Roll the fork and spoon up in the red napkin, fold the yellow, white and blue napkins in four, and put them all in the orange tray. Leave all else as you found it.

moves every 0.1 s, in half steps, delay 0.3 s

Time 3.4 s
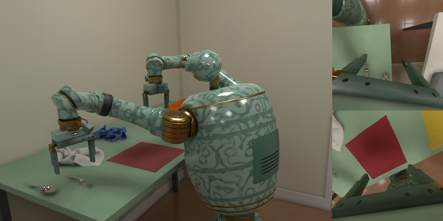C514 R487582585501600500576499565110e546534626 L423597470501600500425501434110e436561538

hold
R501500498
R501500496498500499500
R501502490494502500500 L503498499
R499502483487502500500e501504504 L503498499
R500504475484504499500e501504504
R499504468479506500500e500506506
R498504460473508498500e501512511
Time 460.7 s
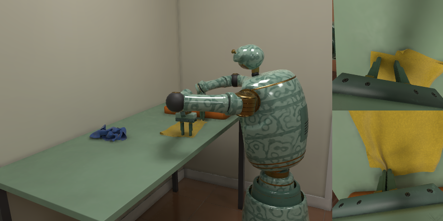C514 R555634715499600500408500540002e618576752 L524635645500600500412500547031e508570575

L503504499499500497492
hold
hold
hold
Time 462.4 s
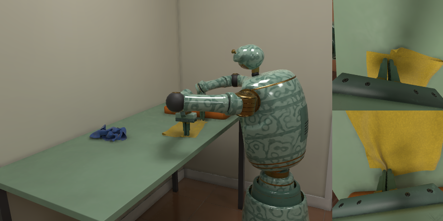C514 R555634715499600500408500540002e618576752 L524635645500600500412500547005e508570575

hold
hold
hold
hold
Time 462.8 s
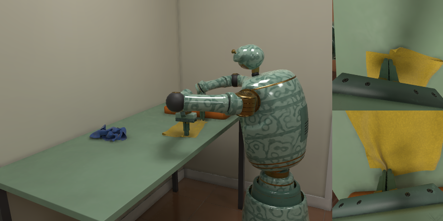C514 R555634715499600500408500540002e618576752 L524635645500600500412500547000e508570575

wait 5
L505490497500500500510
L510480495500500500523
L515480492500496500500
L523488488501490498513
L530494484500488500500
L535496482500488500500
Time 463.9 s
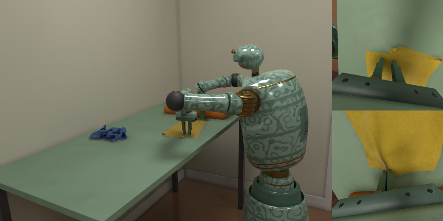C514 R555634715499600500408500540002e618576752 L526632645499600500412500547023e509568575

L525498487
R501502498 L510498495
hold
hold
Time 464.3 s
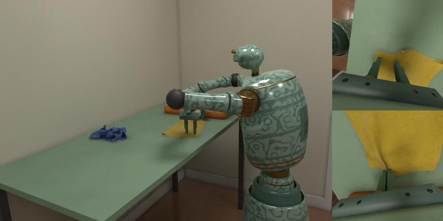C514 R555634715499600500408500540002e618576752 L532631641500600500408500540036e509566573

hold
L500500500
L500512500
L500524500
L501522498
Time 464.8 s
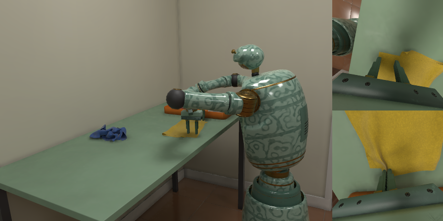C514 R555634715499600500408500540002e618576752 L532631641500600500408500540036e509566573

L501510498
L502502501
L502504501
hold
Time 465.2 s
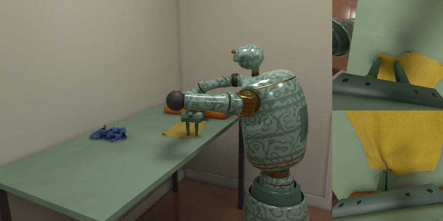C514 R555634715499600500408500540002e618576752 L532635641500600500408500540036e509569573

hold
L501502498500500500494
hold
hold
hold
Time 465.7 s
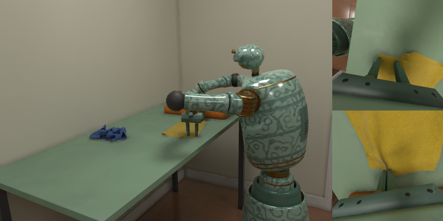C514 R555634715499600500408499540002e618576752 L532635641499600500408499540032e509569573

L500502500499500497496
hold
hold
L503504499
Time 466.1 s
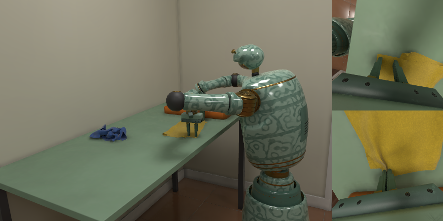C514 R555634715499600500408499540002e618576752 L532635641500600500408500540026e509569573

L503504499500500500496
hold
hold
hold
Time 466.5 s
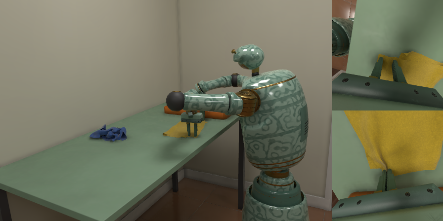C514 R555634715499600500408499540002e618576752 L532635641500600500408499540022e509569573

L501504498498500499495
hold
hold
hold
L501504498500500500495
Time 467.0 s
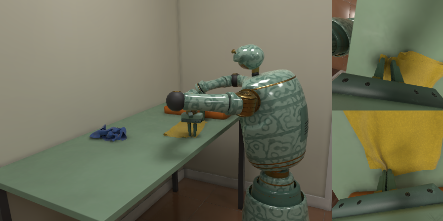C514 R555634715499600500408499540002e618576752 L532635641499600500408500540018e509569573

hold
hold
hold
L501504498499500497497
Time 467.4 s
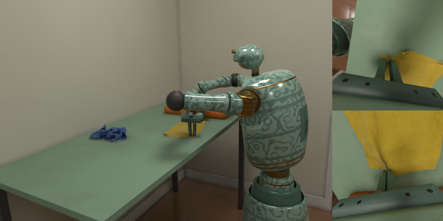C514 R555634715499600500408499540002e618576752 L532635641499600500408499540013e509569573

L501504498499500497506
hold
hold
L503504499500498500497
hold
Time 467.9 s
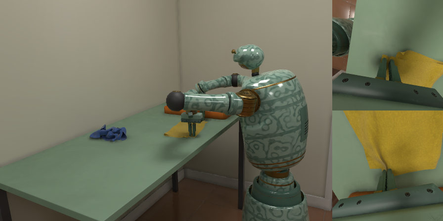C514 R555634715499600500408499540002e618576752 L532635641500600500408500540009e509569573

L501504498498500499505
hold
L501504498498500499495
L500504500500500500500
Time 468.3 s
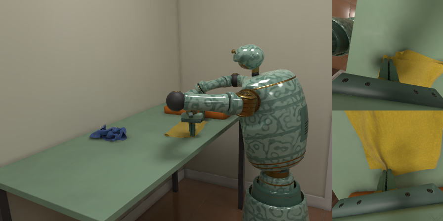C514 R555634715499600500408499540002e618576752 L532635641500600501408499539003e509569573

hold
hold
hold
hold
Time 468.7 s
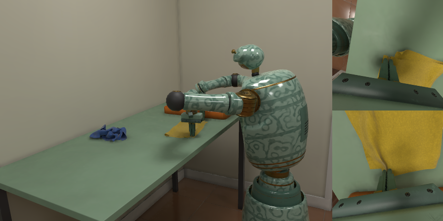C514 R555634715499600500408499540002e618576752 L532635641499600500408499540002e509569573

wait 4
R497474501503502503500 L489476503501504503500
R495446503506504508500 L476448509504506508500
R493432502505504510500 L469432513507506511500
R491436501505506510500 L467434513507506511500
R489442503505506510500 L460442515505508510500
R487446502505508510500 L457446518505510510500
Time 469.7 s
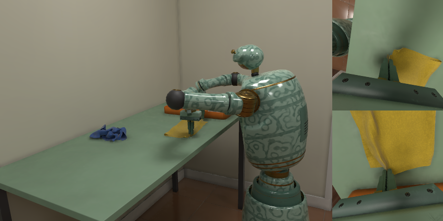C514 R554627716496600502409495541002e619571752 L529628643496600502409496542002e510564572

R486448504505510510500 L452448519505510512500
R484450505505510510500 L449450522505510512500
R481454507505510510500 L445456522505510510500
R481460507505508510500 L447460523505508510500
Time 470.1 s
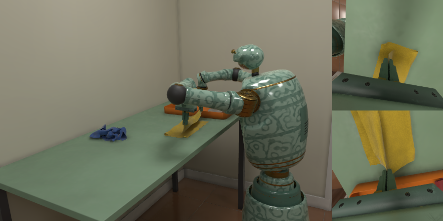C514 R552614716488599507413486546002e619564751 L519614647488599507413486548002e511559571

R489476503 L466474514
R497490501501502503500 L490490505501502504500
hold
L501500498
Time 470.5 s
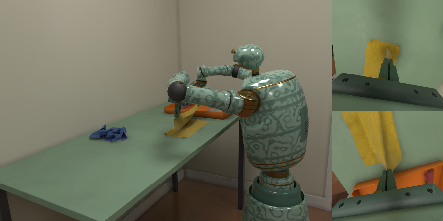C514 R548606717483598511416480550002e619559750 L509606651483598511417480552002e511557573

R501500498
hold
R501502498
hold
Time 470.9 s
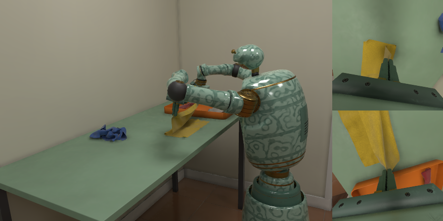C514 R548606718483598511416479551002e619559750 L508606651482598511417479552002e511557573

hold
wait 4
R493472502505500506500 L491472503505500506500
R483444507507502513500 L477444507507500511500
R476430509508502515500 L469430511508500513500
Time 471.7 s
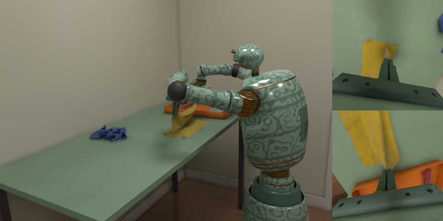C514 R548606717483598511416479551002e618559750 L508606651482598511417479552002e511557573

R474430511508502513500 L469432513508500513500
R471432514508500513500 L465432516508500513500
R467430517508502513500 L463430518508500515500
R467430519508502513500 L465430518508500515500
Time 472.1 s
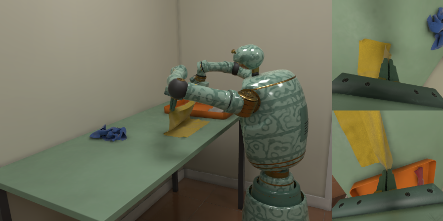C514 R544595719475596515419471550002e618553748 L503596653476596515419471551002e512553573

R464428520510500516500 L462428522510500516500
R461426523511500518500 L459426525512500516500
R458422527512500521500 L456422528513500519500
R455420530512500521500 L453420529514500521500
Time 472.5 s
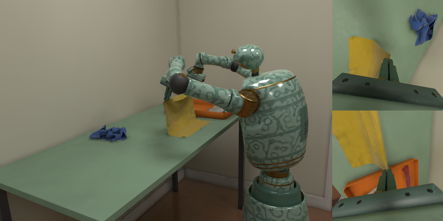C514 R537581723467592521422461549002e616548745 L496581657467592521422461549002e514548575

R450420532512500521500 L451420531514500523500
R448428532514500521500 L448428532514500523500
R450438532514500521500 L448438532512500521500
R452450531511500518500 L451450531511500518500
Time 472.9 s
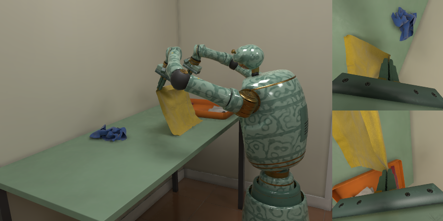C514 R528565729455585528428447545002e613544741 L486565663455585529429447545002e515544580

R455460530508500515500 L456460528510500516500
R456468526508500513500 L458466527508500513500
R459472525509500511500 L458470527507500513500
R458478527509500511500 L458478527507500513500
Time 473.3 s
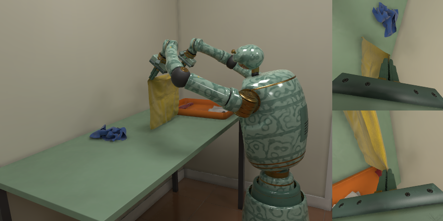C514 R517552735444576535436434540002e608544737 L475553669445575535436434541002e516544587

R461486525507500511500 L461484525507500511500
R476494516504500508500 L476492516506500508500
L492496504
R503496499501500503500
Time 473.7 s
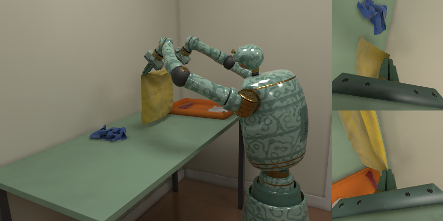C514 R508547741439569539441428537002e603545733 L466547675439569538442428537002e517545593

hold
hold
hold
hold
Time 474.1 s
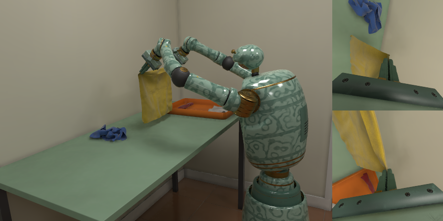C514 R506546742437567540444426536002e603545733 L464546676437567540444426536002e517545594

hold
hold
hold
hold
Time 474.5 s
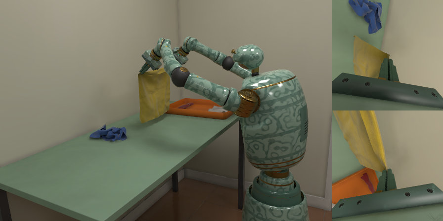C514 R506546742437567540444426536002e603545733 L464547677437567540444426536002e517545594

hold
hold
hold
hold
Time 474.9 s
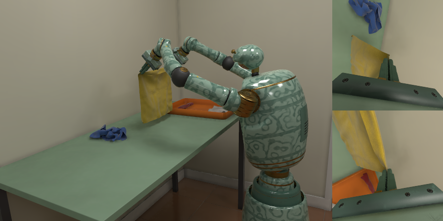C514 R506546742437567540443426536002e603545733 L464547677437567540444426536002e517545594

hold
hold
hold
hold
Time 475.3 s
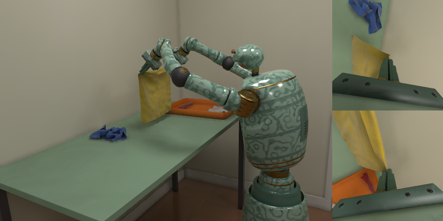C514 R506546742437567540443426536002e603545733 L464547677437567540444426536002e517545594

hold
hold
hold
hold
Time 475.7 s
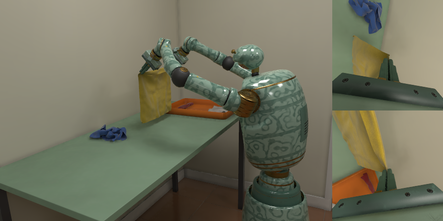C514 R506546742437567540443426536002e603545733 L464547677437567540444426536002e517545594

hold
R509530492499500497500 L510530495499500497500
R519558487495500494500 L518558489495500494500e489516469
R526564485494500492500 L524564484494500492500e489514467
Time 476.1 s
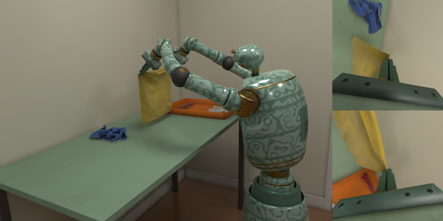C514 R506546742437567540443426536002e603545733 L464547677437567540444426536002e517545594

R529550482494500492500 L529550482495500490500e492510472
R534544477494500492500 L536544478495500490500e491514474
R539542475495500490500 L541542475494500492500e492514472
R547552471493500489500 L548554469493500489500e494510465
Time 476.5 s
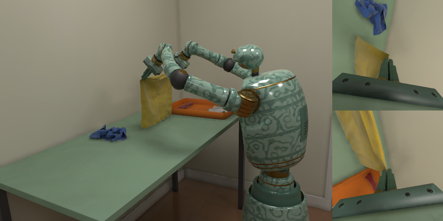C514 R510557740440570538441429538002e606550739 L468557674440570538441429538002e514548587

R554560467493500489500 L555560465493500487500e494512458
R560568462493500487500 L563568461492500487500e496514459
R561568460492500487500 L563568461492500487500e497512461
R560566462492500487500 L560566462492500487500
